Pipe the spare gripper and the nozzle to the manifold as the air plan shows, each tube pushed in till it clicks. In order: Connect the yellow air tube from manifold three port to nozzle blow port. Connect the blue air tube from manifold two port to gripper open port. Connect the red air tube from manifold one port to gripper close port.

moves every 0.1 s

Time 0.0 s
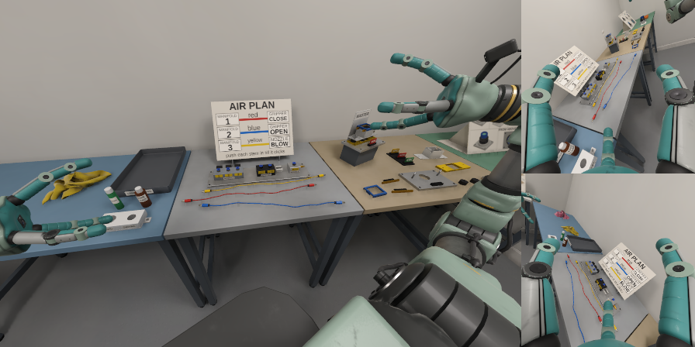C537 R568525347414507551551503586142t500418647i571541647m429541647e616589306 L420565309577518561563494423142t500582647i571459647m429459647e376605225 E468537

R500498498 L500499498
B502497495
B509491483
B518482466
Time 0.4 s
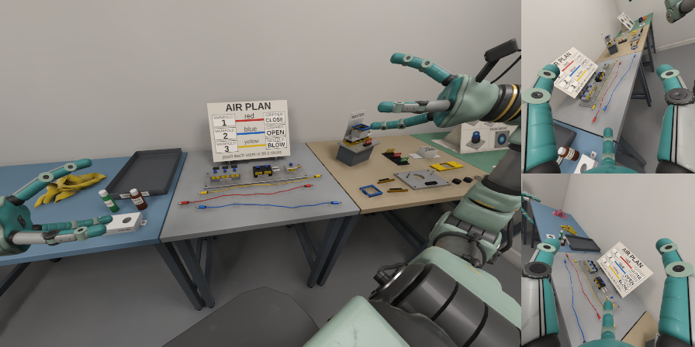C537 R568524347414507551551503586142t500418647i571541647m429541647e615589309 L420564310577518561563494423142t500582647i571459647m429459647e377605224 E468537

B525473451
B531465439
R504502504 B535461431
L503498500 B536459427
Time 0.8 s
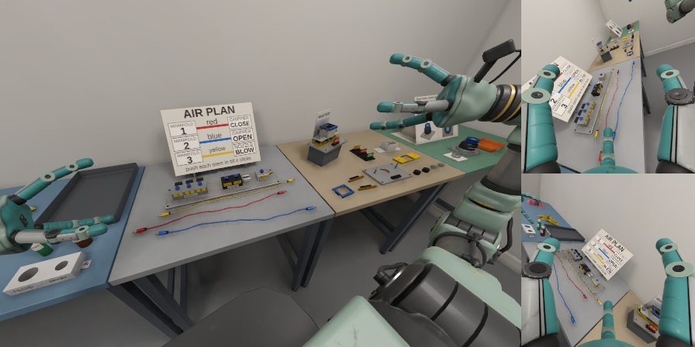C538 R568525348414507551551503586142t500418647i571541647m429541647e614589306 L420565309577518561563493422142t500582647i571459647m429459647e376605219 E468537

B534460429
B531464436
B526471448
B519480462
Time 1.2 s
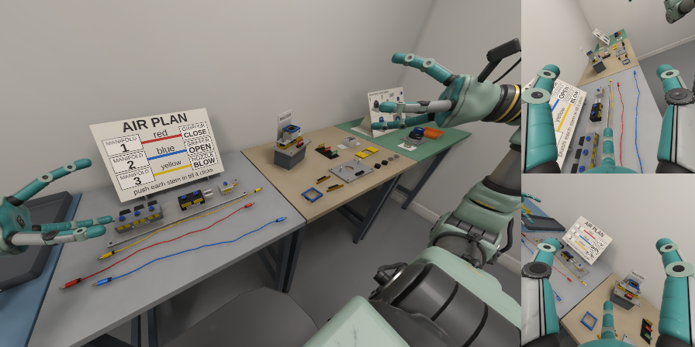C538 R568525346414507551551504586142t500418647i571541647m429541647e614589305 L420565308577518561563494422142t500582647i571459647m429459647e375605220 E468536

B511489479
hold
hold
hold
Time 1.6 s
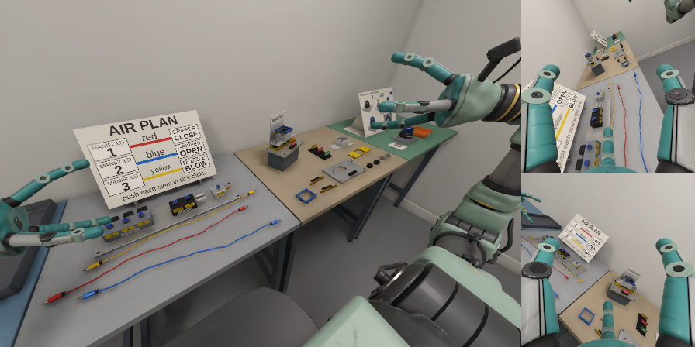C537 R568524346414507551551503586142t500418647i571541647m429541647e616589307 L420565308577518561563494423142t500582647i571459647m429459647e376605224 E468537

hold
hold
hold
hold
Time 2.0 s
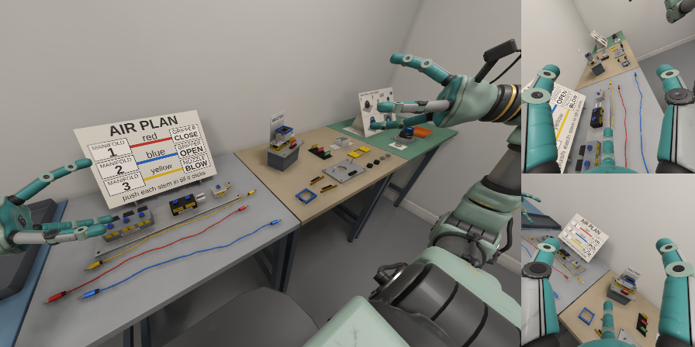C538 R568525347414507551551503586142t500418647i571541647m429541647e616589306 L420565309577518561563494423142t500582647i571459647m429459647e376605225 E468537

hold
R499498497
E510503
E535511
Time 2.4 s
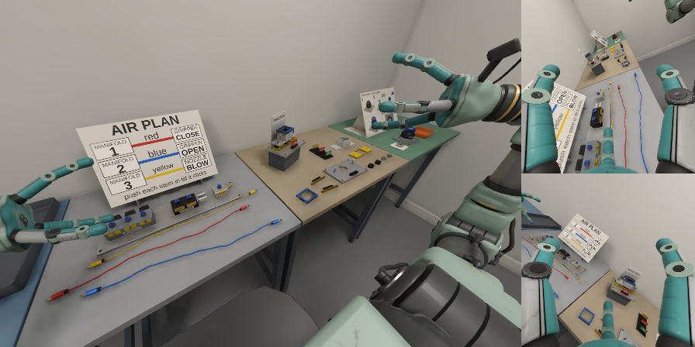C538 R570525346415507552553503585142t500418647i571541647m429541647e617589305 L421565311578518560562494422142t500582647i571459647m429459647e376605227 E469537

E568520
E595529
E606532
E594528
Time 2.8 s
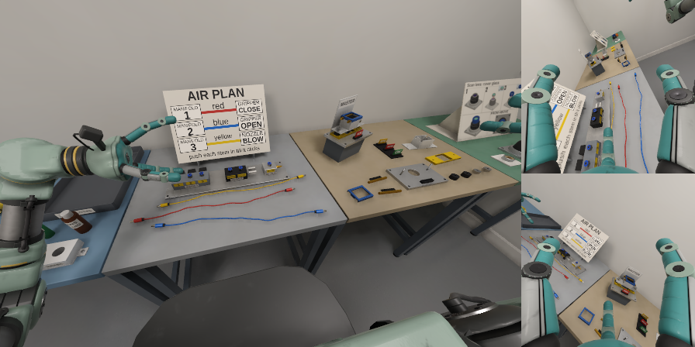C544 R608522314440507579580503560142t500418647i571541647m429541647e637587258 L456562334594518528529494405142t500582647i571459647m429459647e384602272 E490543

E564519
hold
hold
hold
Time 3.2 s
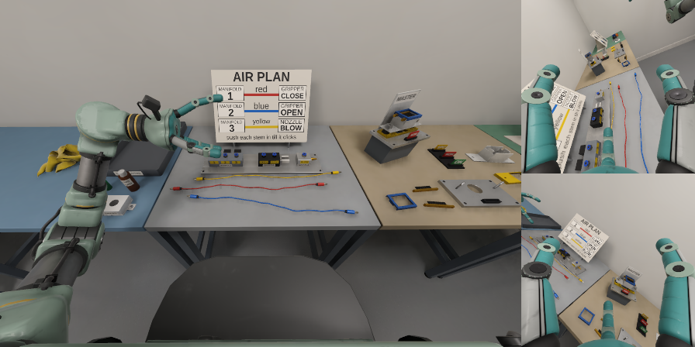C547 R620521296453507588589503546142t500418647i571541647m429541647e640586236 L474561341598518512513494401142t500582647i571459647m429459647e393601291 E500546

hold
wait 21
Re500499506
Re499501515
Re498501522
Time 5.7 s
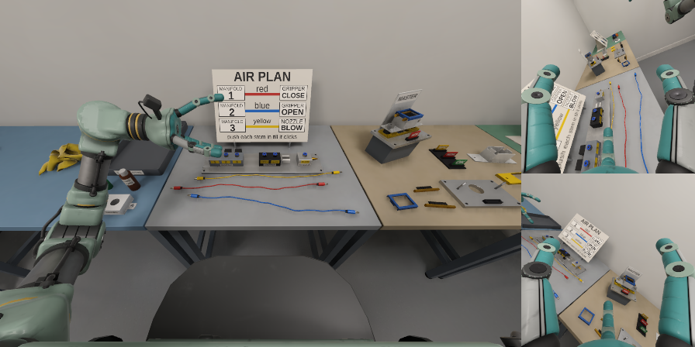C547 R621521296454507588589503546142t500418647i571541647m429541647e640586237 L474561341598518512513494401142t500582647i571459647m429459647e393601292 E500546

Re497501525
Re497500525
Re497499524 L499499499
Re497498524
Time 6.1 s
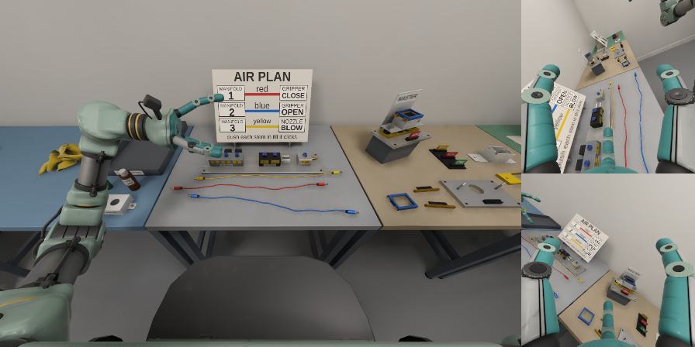C547 R621521296454507588589503546142t500418647i571541647m429541647e639586245 L474561341598518512513494401142t500582647i571459647m429459647e393601292 E500546

Re497497523
Rt500503500i497498500m503498500e496497523 Lt500497500i497502500m503502500
R498500500499501500500t500512500i490494500m510494500 L498500499500499500500t500488500i490506500m510506500
R496502503i490494500m510494500 L497501500499498500500t500488500i490506500m510506500
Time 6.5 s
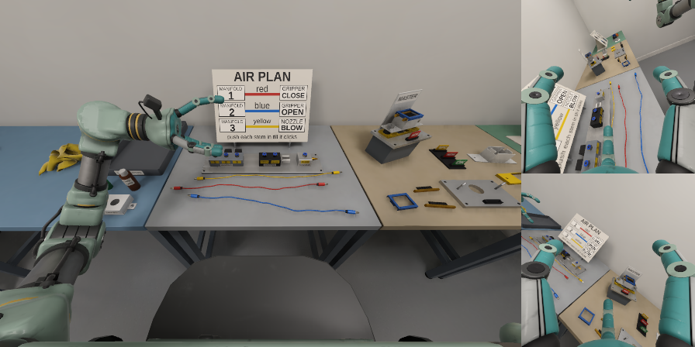C547 R621522296454507589589503546132t500426647i564537647m436537647e638585252 L474561341598518512514494401133t500574647i564463647m436463647e393601292 E500546

R493506508497503500500t500510499i491495499m509495499 L495503501497495501500t500490500i490505500m510505500
R489510513496504500500t500507499i491495499m509495499 L493505502496492502500t500493500i490505500m509505500
R484515520494507500500t500506500i490495500m510495500 L491508504494489503500t500494500i490506500m510506500
R481520525492509500500t500505500i489494500m511494500 L488512506492486504500t500495500i491506500m509506500
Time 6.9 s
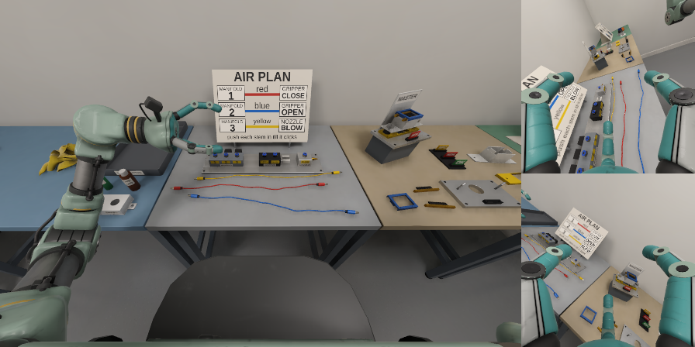C547 R617526301459512590591506541109t500435646i553531647m447531647e637587253 L472564342596521520523489403108t500564647i553469647m447469647e391602289 E500546

R476525531490511501500t500506500i489494500m511494500 L486515508490482504500t500494500i491506500m509506500
R474530536488513501500t500507500i490494500m510494500 L484518509489479505500t500493500i490506500m510506500
R471534539487514501500t500508500i490494499m510494499 L484519509488476506500t500492500i490506500m510505500
R471536541487515500500t500509500i490494495m510494495 L483521510487475506500t500492500i490506497m510505497e488498488
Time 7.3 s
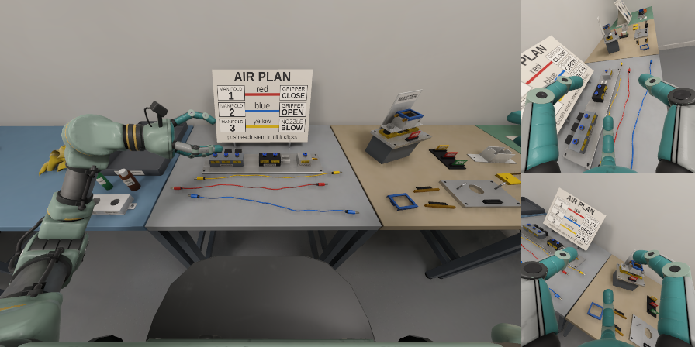C547 R611535312470522593595511528087t500443646i542525646m458525646e636591255 L468569346589529536542480411089t500557647i543475647m457475647e387602284 E500546

R471537540486515500500t500509500i490494492m510494492 L484521510486474506500t500492499i490506492m510506492e491497492
R471537540486516501500t500509500i488493487m512493487 L484522510486474506500t500492500i489506489m510506490e493495496
R473536538486516501500t500511496i489494490m510494490 L485522509486474507500t500491500i489506489m511506489e494492500
R474536537487515501500t500512492i490494494m510494494 L486521509486475507500t500488493i490505492m510506492
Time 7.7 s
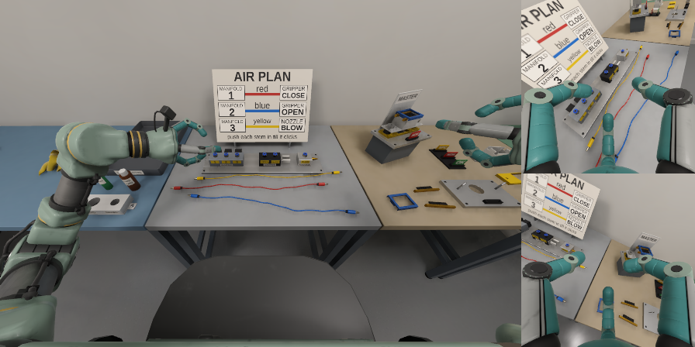C547 R601549327488539591599515506054t500457644i526515633m473515633e636588256 L462578350570544556570471434058t500546647i528484635m472484635e384600282 E500546

R476535534487514500500t500512489i491495498m509495498e508470510 L487520508487475506500t500488490i491505496m509505496
R477534532487514501500t500513490i495497500m505497500e505468518 L488519508487476506500t500488487m508505499
R481530528488513501500t500510494i496497500m504497500e502469522 L489517507489478505500t500489492i496503500m505503500
R484526523490511501500t500508497e499474523 L491514506490482505500t500491495i497502500m504502499
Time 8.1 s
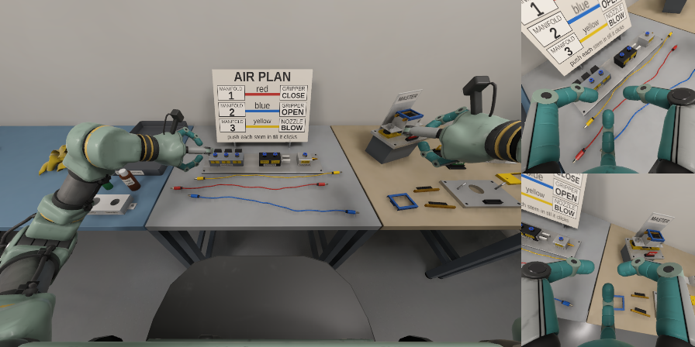C547 R594561338502552585598515489033t500471633i520511633m480511633e638579261 L458585354551557564586469460035t500530633i520488633m480489633e383597285 E500546

R487521519492510500500t500505499m502499500e501471518 L493512504492485504500t500493498
R488519516493509500500t500505499i499500500e502466514 L494511504492486504500t500495500m501501500
R489518515493508500500t500504500e502461512 L494510503493486504500t500496500
R489519515492508501500t500504499i498499499m502499499e500461513 L494510503493486504500t500497500i499500500m501500500e501485512
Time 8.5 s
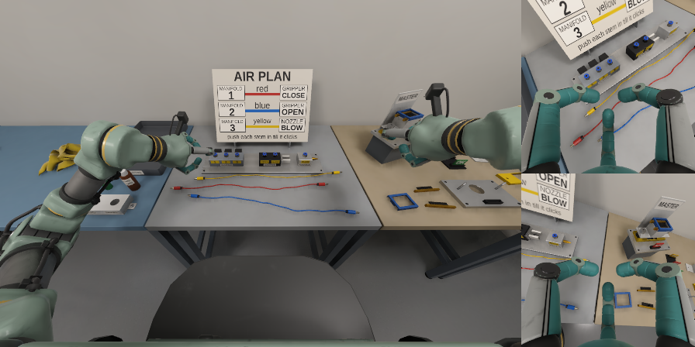C547 R591567343510558581597514479028t500477632i518511633m482511633e639568266 L456589355539564566592470475029t500524633i519489632m481489633e384593288 E500546

R489520515492508501500t500504498i495497497m504497497e497463516 L494510503493486503500t500496498i496502498m504502498e500481512
R490521515492508501500t500501500i501500500m499500500e493467520 L495511504492486503500t500501500i499500500m501500500e498478512
R488525517491509501500i502501501m499501501e488468527 L494514505491484504500t500499500m499500500e499472515
R486529520489511501500e482471535 L493516506489481505500t500500501i502499501e499460519
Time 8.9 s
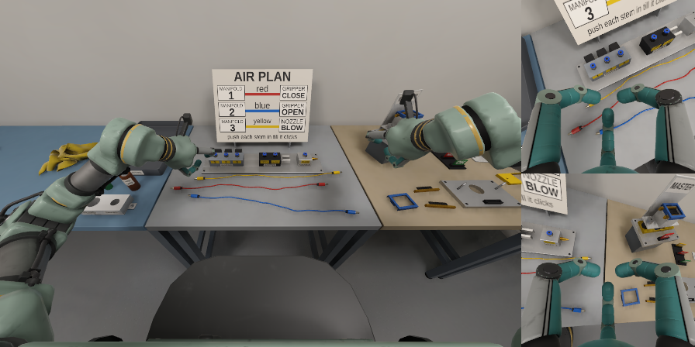C547 R587576349517566573593513467025t500479632i518510632m482510632e637556272 L454594357524572565596472496026t500522632i517490632m483490632e384586292 E500546

R485533522487514500500i501501501m499501501e475476543 L492519506488478506500e503451523
R484536523486515500500e470484547 L492521507486476506500e507451525
R484537523486516500500e466489547 L491522507486475506500e516455527
R484538523486515501500e465491545 L492522507486474507500e520461528
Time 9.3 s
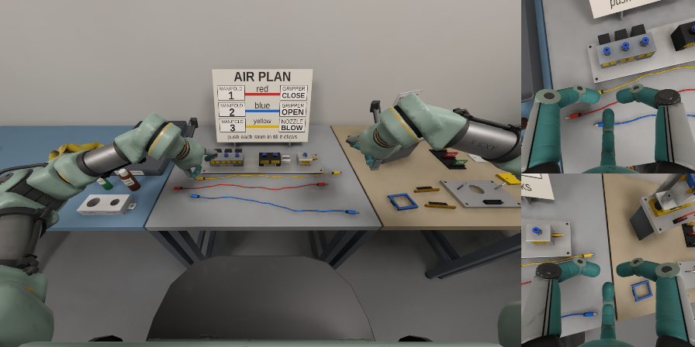C547 R583586356526576560587507452026t500479632i518511633m482511633e629550286 L451601359505581558595479521027t500521633i518489632m482490632e385571299 E500546

R485538522486515501500e463491542 L493522506486474507500e526467528
R486537520486515501500e462491539 L493521505486474507500e529470527
R487538519485516500500e461493537 L494521505486474507500e532473526
R488537518486516500500e459495535 L494522505486474507500e535475524
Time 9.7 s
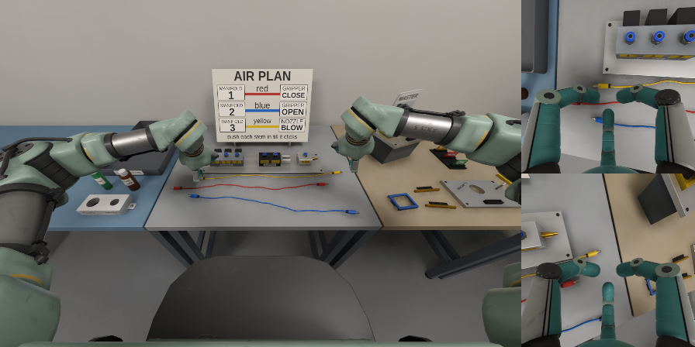C547 R578601363536585538576497435026t500479632i518511633m482511633e617546299 L448610361480590540584494554027t500521633i519489632m481490632e394560308 E500546

R489537516486516501500e459498533 L495522506486475507500e535480524
R490536515487515501500e461504529 L495521506487475506500e536484522
R492533512488514501500 L496519504488477506500
R493530510489512501500 L497517503489479505500
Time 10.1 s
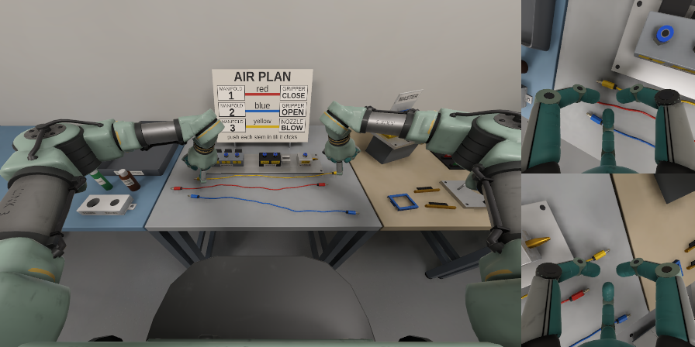C547 R575614368540590518564487424026t500479632i518511633m482511633e604547309 L446617362465592518566510575027t500521633i519489632m481490632e405555314 E500546

R495524507491510501500 L498514502491483504500
R496520505492508501500 L498511502492486503500
R497514503494506500500 L498508500494490503500e520495509
R498509501496504500500 L499505500496493502500
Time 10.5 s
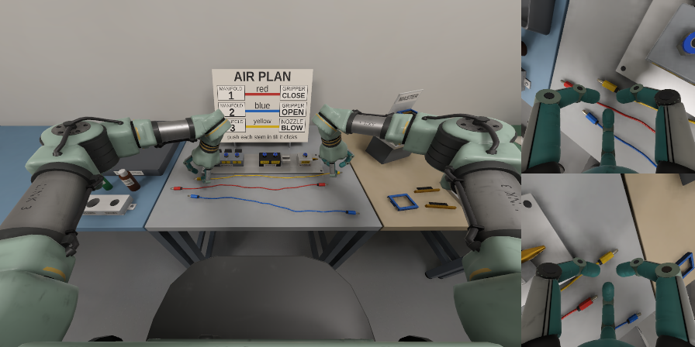C547 R574621369540591506557480420026t500479632i518511633m482511633e597551313 L445622362460592504552519583027t500521633i519489632m481490632e412555318 E500546

R499505500
hold
L500499499
R499498499
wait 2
